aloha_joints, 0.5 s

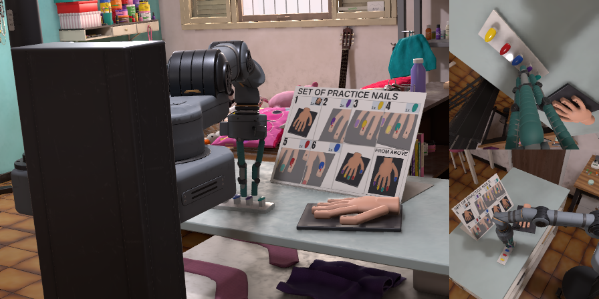R joints -13 -11 83 31 -24 88 -100, 644 230 52, -15 -3 -99, 98 12 -15, 22. Torso joints 852. Base. Camera -831 -757 577, 79 56 -23, 57 -82 -7
[-0.221, -0.183, 1.454, 0.539, -0.418, 1.545, -1.750, 0.17, 0.852, 0.000, 0.000, 0.000]

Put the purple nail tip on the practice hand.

[-0.236, -0.165, 1.485, 0.508, -0.418, 1.544, -1.753, 0.17, 0.852, 0.000, 0.000, 0.000]
